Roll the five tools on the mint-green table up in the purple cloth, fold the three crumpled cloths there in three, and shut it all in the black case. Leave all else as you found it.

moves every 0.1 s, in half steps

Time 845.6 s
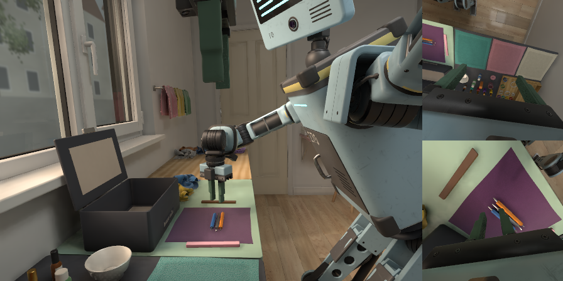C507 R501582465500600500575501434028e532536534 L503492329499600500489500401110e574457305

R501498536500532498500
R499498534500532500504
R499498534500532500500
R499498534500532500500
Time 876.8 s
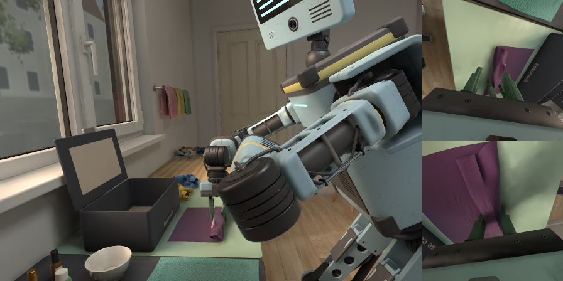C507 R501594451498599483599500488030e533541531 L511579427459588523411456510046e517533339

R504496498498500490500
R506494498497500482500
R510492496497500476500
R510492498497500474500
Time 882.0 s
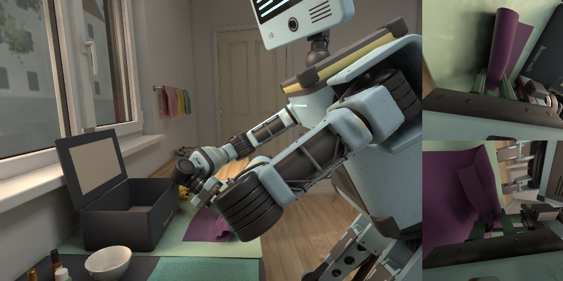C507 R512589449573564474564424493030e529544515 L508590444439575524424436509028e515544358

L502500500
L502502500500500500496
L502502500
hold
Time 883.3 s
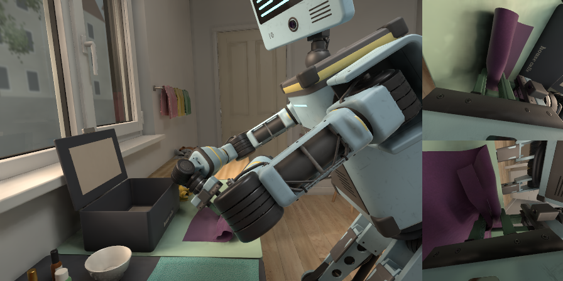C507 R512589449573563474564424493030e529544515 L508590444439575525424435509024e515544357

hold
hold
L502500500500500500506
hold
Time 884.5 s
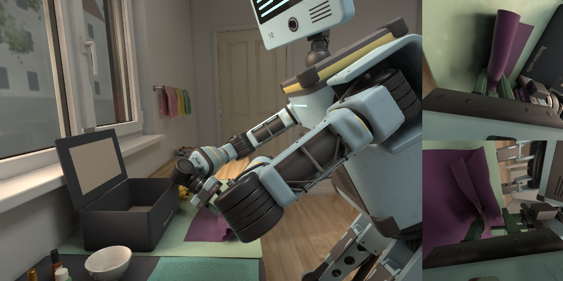C507 R512588449573563474564424493041e529544514 L508590444439575525424436509022e515544357

hold
hold
hold
R494496502
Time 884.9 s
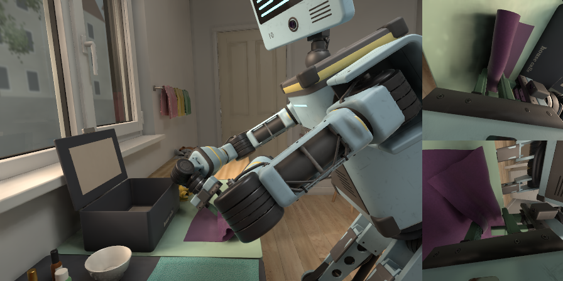C507 R512588449573563474564424493041e529544514 L508590444439575525424436509022e515544357

R488492504500500502500
R480486507 L500500500
R476482507502500504500e488474502
R480480509502502506500e484468513
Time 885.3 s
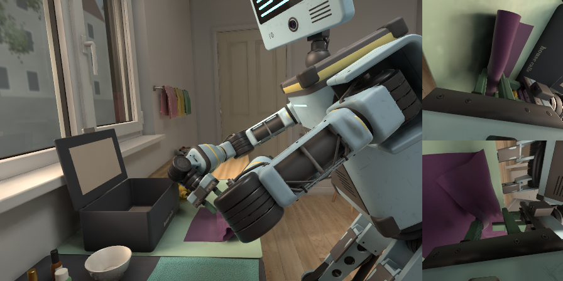C507 R508586451572565474565425493042e528541514 L508590444439575525424435509022e515544357

R488478510500502510500e491472524
R495480514501502520500e499480540
R499482516501502528500e506484554
R501482516499502534500
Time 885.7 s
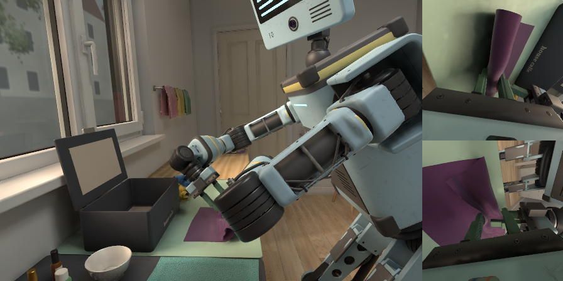C507 R507582453562574474575434491041e527536522 L508590444439576525424436509022e515544357

R501482518499502534500
R503484518499502534500
R505490516499502534500
R507494514501502534500
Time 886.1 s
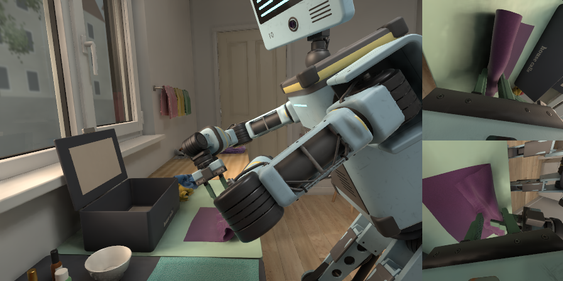C507 R507579457540588473589456490041e531534534 L508590444439575525424436509022e515544357

R506496512501502534500
R508496510501500534500e519502533
R512498510501500534500
R516498507501500534500
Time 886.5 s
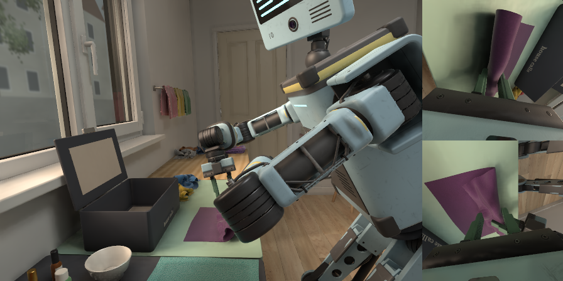C507 R509578459516595474597481488041e535533542 L508590444439575525424436509022e515544357

R516498507501500534500
R514498505503500534500
R514498503503500534497
R512498502501500534497
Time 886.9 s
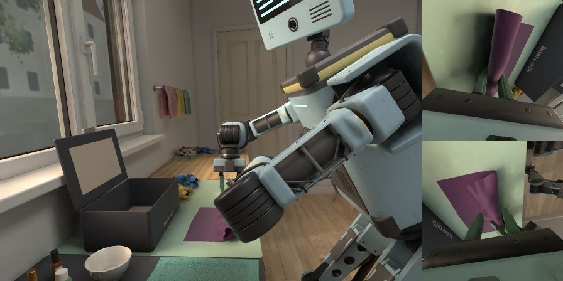C507 R512577461491597476599507488038e539534547 L508590444439575525424436509022e515544357

R510498502501500534500
R512502500503500534500
R512506498503500534500
R510510498503500534500
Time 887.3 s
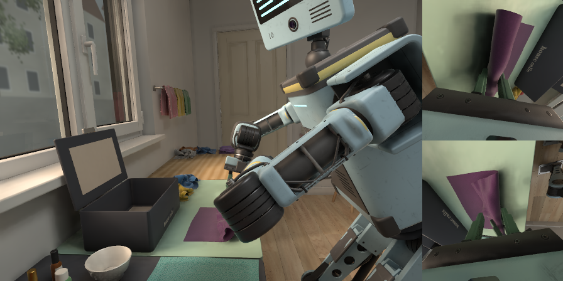C507 R515578461467592478594532489038e541536549 L508590444439575525424436509022e515544357

R508512498503500534500
R506512498505500534500
R506512498505500532500e508522492
R500512498503500528500e508518494
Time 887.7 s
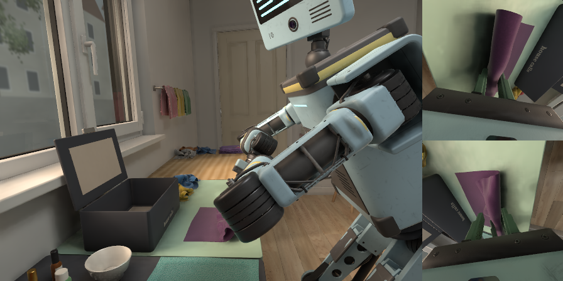C507 R516580460448583481585552490038e544541548 L508590444439575524424436509022e515544357

R498514496501500522500
R494518496500500512500
R490518496500500506500
R486520495
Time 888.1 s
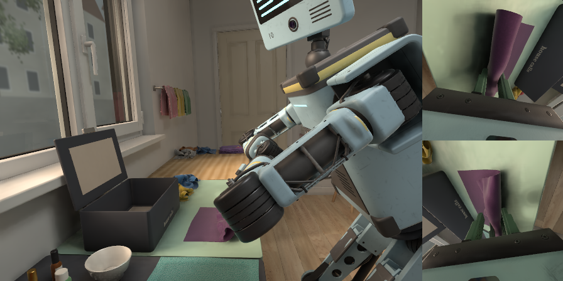C507 R515583460437575481578562490038e545545547 L508590444439575524424436509022e515544357

R482522495502500502500
R480520495
R482516495500500502500
R484512495
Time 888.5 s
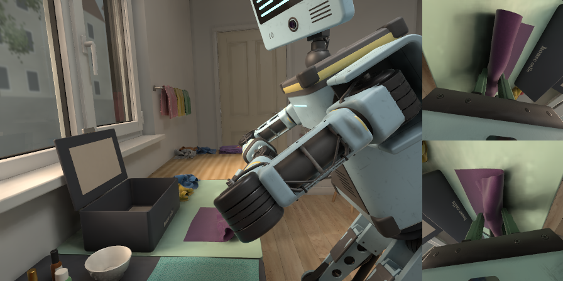C507 R511588458436574482576564491038e545546545 L508590444439575524424436509022e515544358

R490508496
R494504498
hold
hold
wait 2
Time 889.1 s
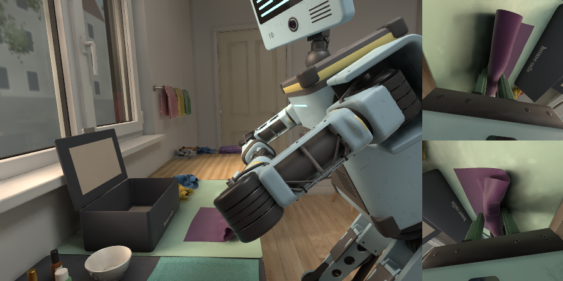C507 R509589458436574482576564491038e545546545 L508590444439575524424436509022e515544358

hold
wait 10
R500500500500500500496
hold
R500500500500500500496
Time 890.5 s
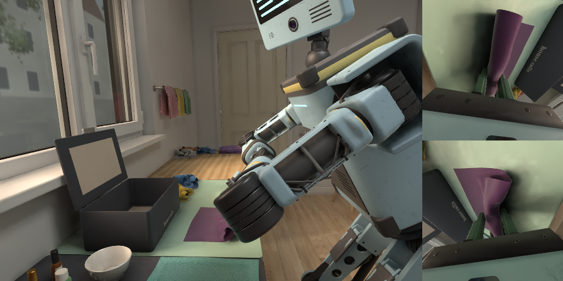C507 R509589458436574482576564491034e545546545 L508590444439575524424436509022e515544357

hold
R500500500500500502496
hold
R500500500500500500496
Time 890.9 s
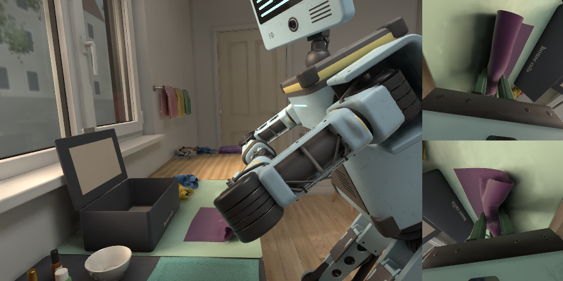C507 R510589458435574482576565491027e545546545 L508590444439575524424436509022e515544357

hold
R500500500500500500496 L500500500500502500506
hold
R500500500500500500496
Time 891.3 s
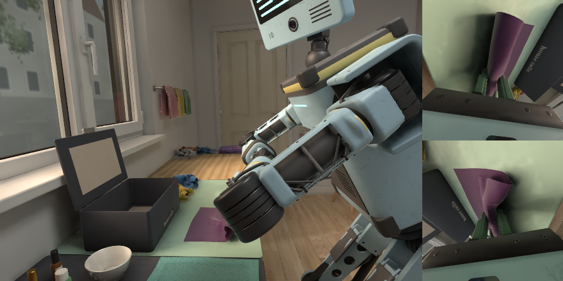C507 R510589458435574482576564491020e545546545 L508590444439575525424436509022e515544357

hold
hold
R500502500
R500500500500500500496 L502500500498500498506
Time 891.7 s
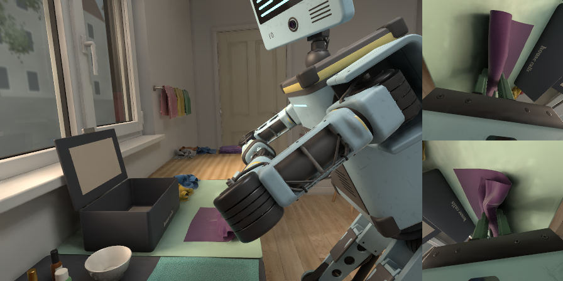C507 R510589458435574482576564491019e545546545 L508590444439575525424435509021e515544357

L502500500
L500500500500500500500
hold
hold
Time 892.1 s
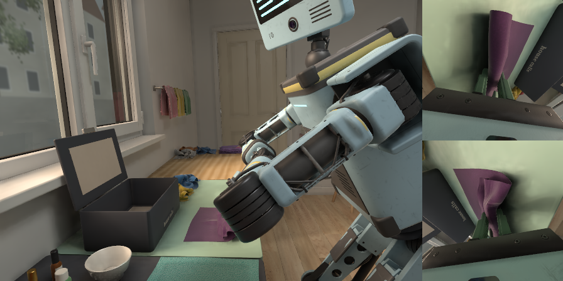C507 R510589458436574482576564491019e545546545 L508590444439575525424436509021e515544357

hold
hold
hold
hold
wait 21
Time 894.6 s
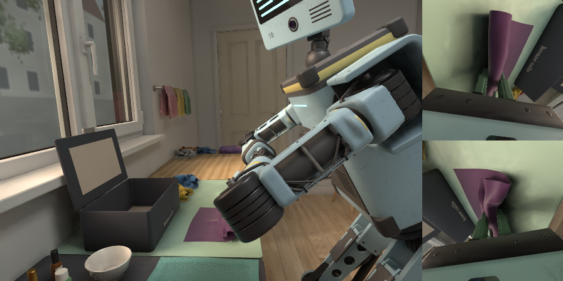C507 R510589458436574482576564491019e545546545 L508590443439575525424436509021e515544357

hold
hold
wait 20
R496500500 L500500502
R494498500 L498498502
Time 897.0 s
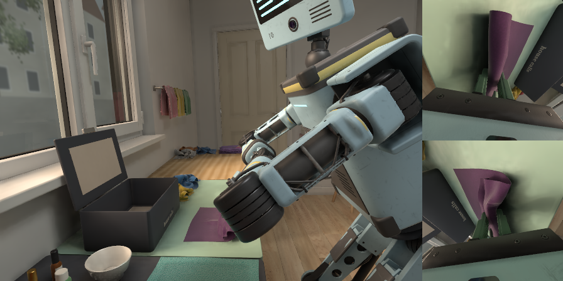C507 R510589458436574482576564491019e545546545 L508590444439575525424436509021e515544357

R492496500 L496496502
R488496500498502502500 L494494502
R486496501 L492496502
R486496501 L490498502
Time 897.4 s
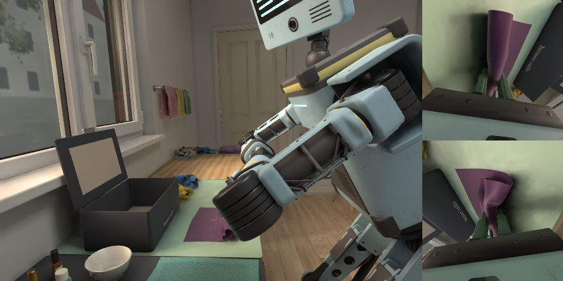C507 R508589458435574482576564491019e545545545 L506589444439575524424436509021e515543357

R486496501 L490498502
R488498500 L492500502
R490498500 L494500502
R492498500
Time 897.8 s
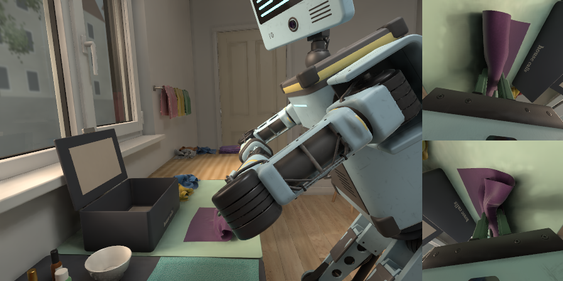C507 R506588458435574482576564491019e544545545 L504589444439575525424436509021e514542357

L500500500
hold
R498500500500500502506
hold
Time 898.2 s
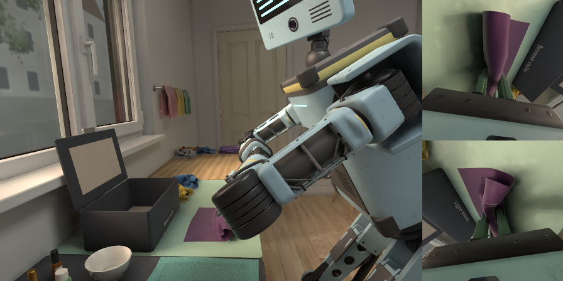C507 R505588458435574482576564491018e544545545 L504589444439575525424435509021e514542357

hold
hold
hold
hold
hold
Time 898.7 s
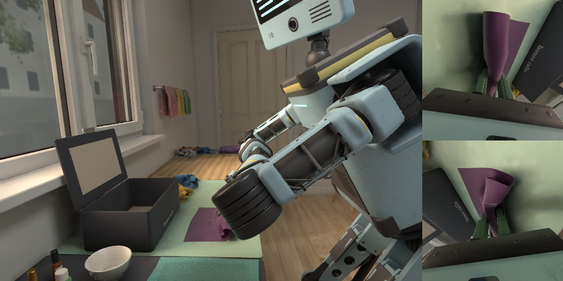C507 R505588458435574481576564491018e544545545 L504589444439575525424435509021e514542357

hold
hold
hold
hold
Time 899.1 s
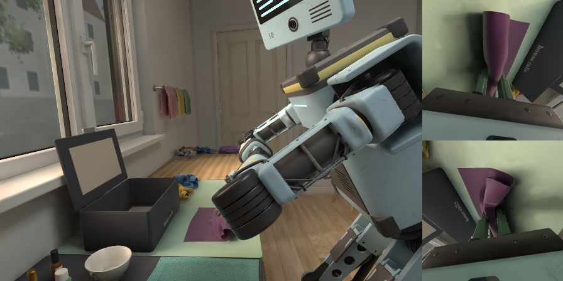C507 R505588458435574482576564491018e544545545 L504589444439575525424435509021e514542357

hold
hold
hold
hold
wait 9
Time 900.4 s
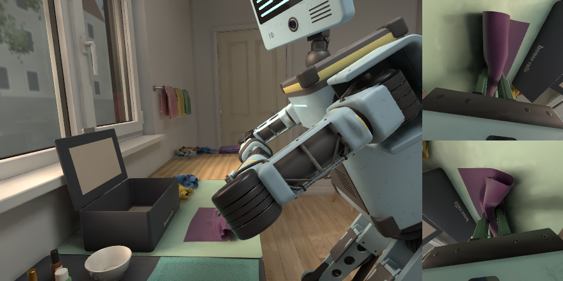C507 R505588458435574482576564491018e544545546 L504589444439575525424435509021e514542357

R496500500498502494500 L500500500500500492500e494490500
R494500500498502488500e490486500 L498502500499500486500
R494500500497502480500 L498502500497500478500
R494500498497502474500 L498502500497500474500
